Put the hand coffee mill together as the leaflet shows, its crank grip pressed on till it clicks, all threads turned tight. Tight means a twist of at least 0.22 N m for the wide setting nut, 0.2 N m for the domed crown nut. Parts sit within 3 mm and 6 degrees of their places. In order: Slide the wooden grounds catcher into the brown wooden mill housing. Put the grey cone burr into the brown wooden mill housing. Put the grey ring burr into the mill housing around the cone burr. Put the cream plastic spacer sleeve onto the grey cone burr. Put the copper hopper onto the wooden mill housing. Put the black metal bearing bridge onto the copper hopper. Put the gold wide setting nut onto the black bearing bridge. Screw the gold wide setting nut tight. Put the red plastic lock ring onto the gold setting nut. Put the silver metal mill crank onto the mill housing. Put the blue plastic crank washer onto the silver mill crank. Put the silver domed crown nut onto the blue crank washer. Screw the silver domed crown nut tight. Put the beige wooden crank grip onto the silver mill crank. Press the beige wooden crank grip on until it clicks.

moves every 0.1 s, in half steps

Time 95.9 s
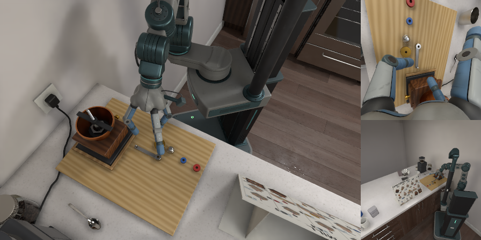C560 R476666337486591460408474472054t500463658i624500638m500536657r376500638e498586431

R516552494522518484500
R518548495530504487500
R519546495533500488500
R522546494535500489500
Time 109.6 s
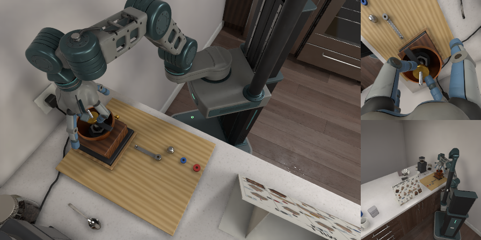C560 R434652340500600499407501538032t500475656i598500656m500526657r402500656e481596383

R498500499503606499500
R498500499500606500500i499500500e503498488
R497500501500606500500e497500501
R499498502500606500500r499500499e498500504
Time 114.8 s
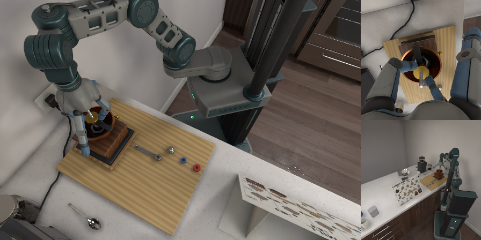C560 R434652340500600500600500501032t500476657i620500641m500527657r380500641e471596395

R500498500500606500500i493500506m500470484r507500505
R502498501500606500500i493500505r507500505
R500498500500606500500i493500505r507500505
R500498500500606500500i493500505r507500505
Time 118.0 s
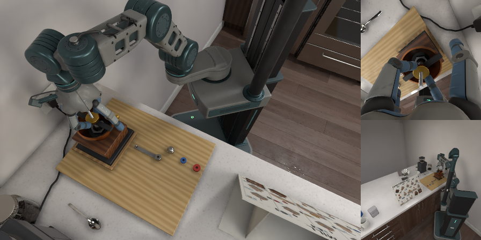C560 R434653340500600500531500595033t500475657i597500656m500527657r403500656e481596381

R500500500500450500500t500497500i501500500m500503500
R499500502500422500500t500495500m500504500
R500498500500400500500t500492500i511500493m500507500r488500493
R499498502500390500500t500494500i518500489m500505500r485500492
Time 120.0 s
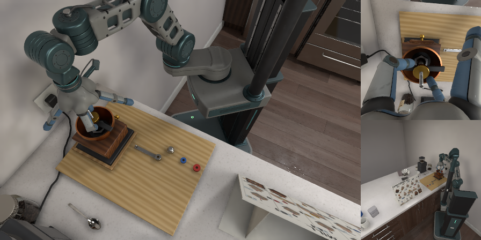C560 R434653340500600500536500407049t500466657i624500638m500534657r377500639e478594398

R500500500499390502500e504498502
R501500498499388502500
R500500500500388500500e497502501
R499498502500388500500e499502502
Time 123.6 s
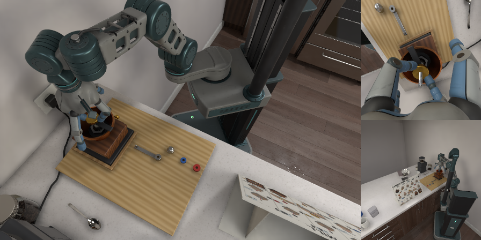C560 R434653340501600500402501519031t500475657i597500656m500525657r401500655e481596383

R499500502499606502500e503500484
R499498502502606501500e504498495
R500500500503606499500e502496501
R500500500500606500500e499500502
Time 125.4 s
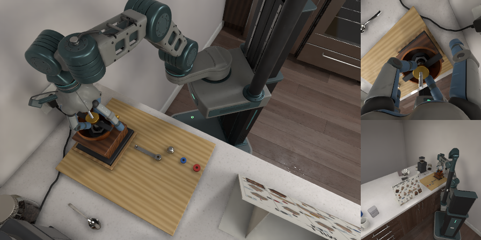C560 R434653340500600500531500595035t500474657i597500656m500528658r403500656e481597381

R501500503500436500500t500493500i508500496m500506500r492500496
R499500502500410500500t500493500i514500493r486500492
R500498500500394500500i519500489r485500491
R500498500498388499500r483500489
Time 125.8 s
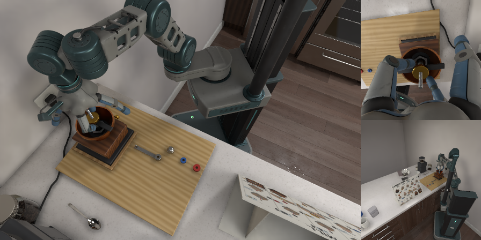C560 R434653341500600501471499596048t500467657i609500649m500533658r391500649e480596386

R500498500498388499500i512500491r487500491
R499498502498390499500i509500493r490500492
R500498500500390500500i507500494
R500498500500388500500
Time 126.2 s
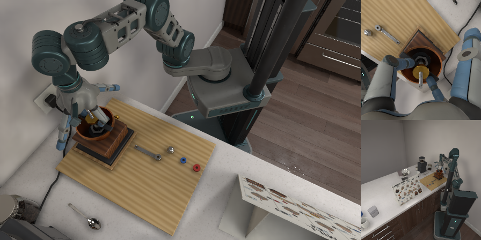C560 R434653341500600501410499543049t500466657i622500640m500534658r378500640e479596392

R498498499498388499500
R497498501498390499500r499500499
R497496501498390499500
R499494497500390500500e495494515
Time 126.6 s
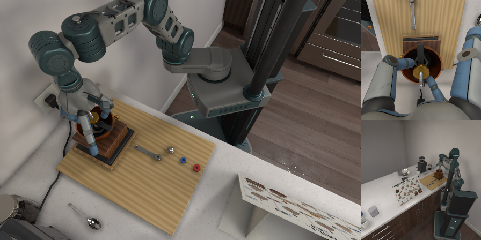C560 R434653341500600500407500463049t500466657i624500638m500534658r376500638e478596397

R500496500500390500500e502486505
R501498498500388500500
R500498500500388500500e497496501
R497498503500390500500e500496500
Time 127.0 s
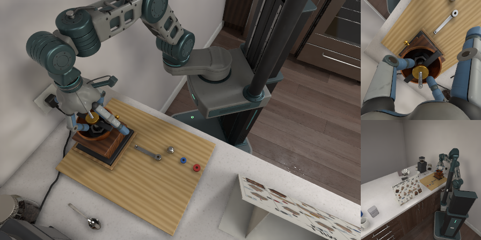C560 R434653341500600500465500406049t500466657i624500638m500534658r376500638e478594398

R500500500500390500500e500496500
R501502498502388501500e501502498
R499500502500388500500
R502500501500390500500e499500502
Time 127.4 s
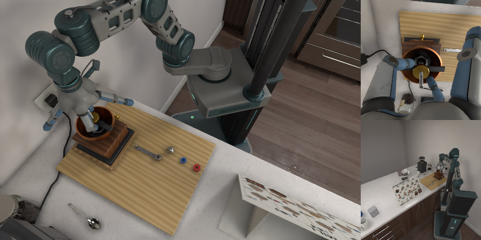C560 R434653340500600500536500407049t500466657i624500638m500534658r376500638e477594398

R500500500500390500500e501498498
R501498498500388500500
R500498500500388500500e496506505
R499500502499388502500
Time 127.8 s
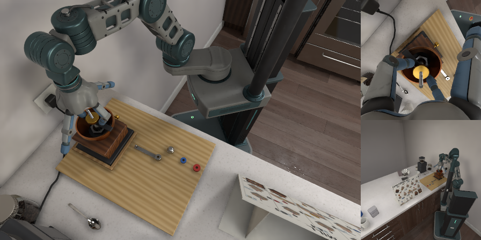C560 R434653340500600500593500463049t500466657i624500638m500534658r376500638e477595398

R500500500499388502500
R500500500500388500500
R499502502500414500500
R503502499500458500500
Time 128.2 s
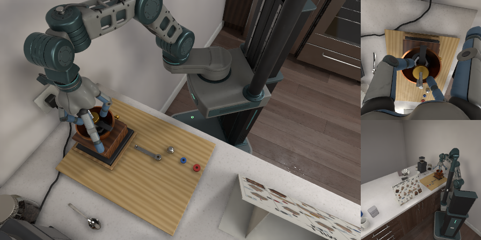C560 R434653340500600500588500547049t500466657i624500638m500534658r376500638e474596399

hold
hold
hold
Rt500505501m500493500
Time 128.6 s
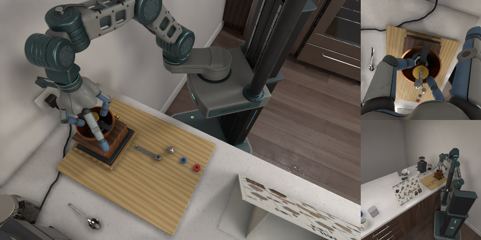C560 R434653340500600500586500551049t500466657i624500638m500534658r376500638e474597399

R500500500500504500500t500511501m500487500
R500500500500514500500t500512500m500487500
R500500500500528500500t500503499m500496499
R500500500500560500500t500507495i498500502m500487493r504500503
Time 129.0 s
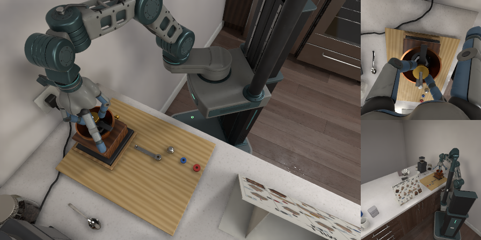C560 R434653340500600500591500541034t500474658i624500638m500526659r376500638e474597399

R500500500500590500500t500515492i495500504m500476487r507500506
R500498500500602500500t500519490i493500506m500470482
R500498500500602500500t500518491i493500506m500471483r507500505
R498498499500602500500t500518491i493500505r507500505
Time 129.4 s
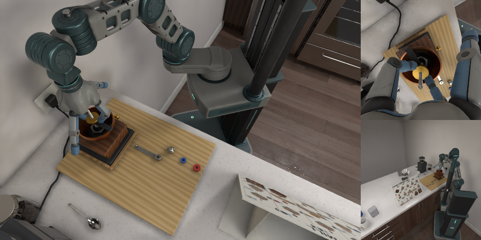C560 R434653340500600500596500473031t500475656i618500644m500525657r383500644e476596399

R498496499500604500500i493500505m500471484r507500505e509506484
R500496500500606500500i493500505r507500505
R500498500499606502500i493500505r507500505
R500498500499606502500i493500505r507500504
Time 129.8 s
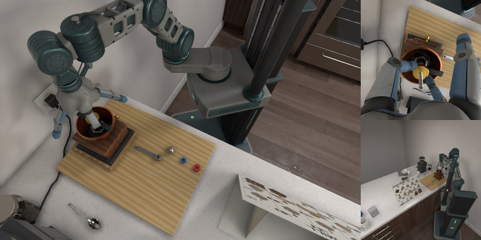C560 R434653340500600500549500413031t500475656i609500650m500525657r392500650e478597396

R500498500499602502500r507500504
R500498500500566500500i498500501r506500503
R500498500502526501500i502500498r506500503
hold
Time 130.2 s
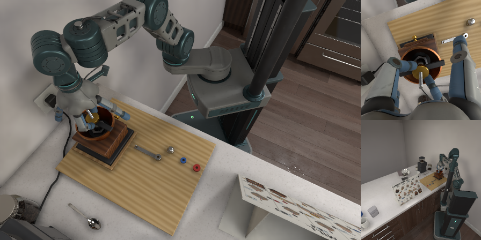C560 R434653340500600500501500400031t500475656i605500652m500525657r399500654e479597393

Ri498500501r504500502
Ri494500503
R500498500500504500500e501502492
R500498500500518500500
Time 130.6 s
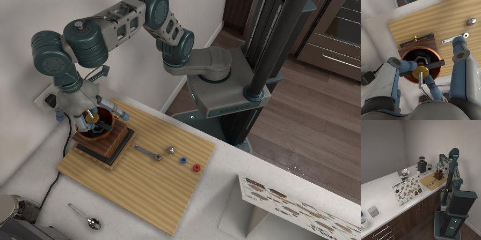C560 R434653340500600500500500400031t500475656i602500654m500524657r402500656e479597393

R500498500500528500500i495500502m500471483
R500498500500532500500
R500498500500532500500
R500498500500534500500
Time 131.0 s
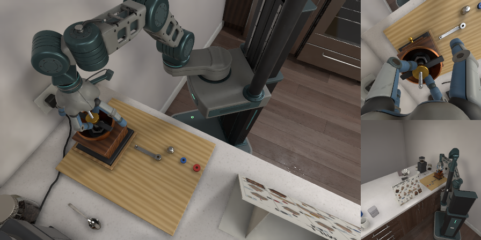C560 R434653340500600500478500402031t500475656i598500655m500524657r403500656e479597391

R500498500500534500500
R500498500500532500500
R500498500500532500500
R500498500500534500500
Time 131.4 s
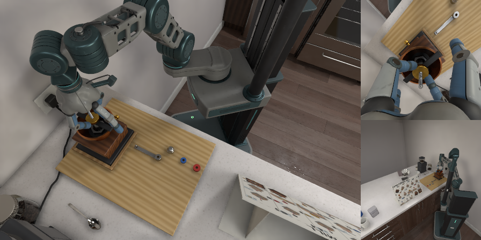C560 R434653340500600500456500410031t500475656i598500655m500524657r403500656e479597389

R500498500500534500500
R500498500500534500500
R500498500502534501500
R500498500502532501500
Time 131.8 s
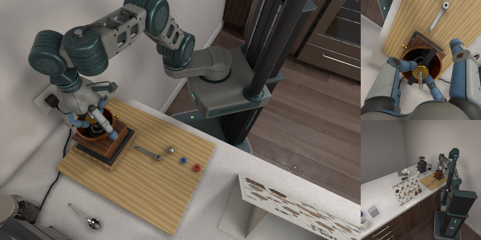C560 R434653340500600500435500424031t500475656i598500655m500524657r403500656e479597387

R500498500500532500500
R500498500500534500500
R500498500500534500500
R500498500499534502500
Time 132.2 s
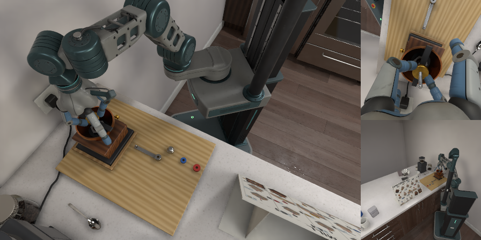C560 R434653340500600500419500442031t500474656i598500655m500524657r403500656e480597385

R500498500500534500500
R500498500500534500500
R500498500500534500500
R500498500500534500500
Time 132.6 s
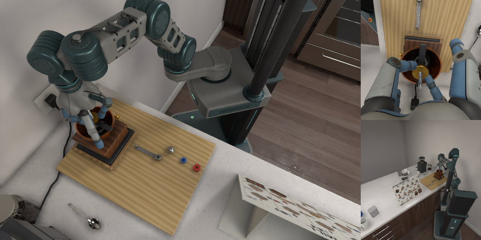C560 R434653340500600500407500462031t500474656i598500655m500524657r403500656e480597384

R500498500500532500500
R502498501500524500500
R500498500500516500500
R500498500500514500500
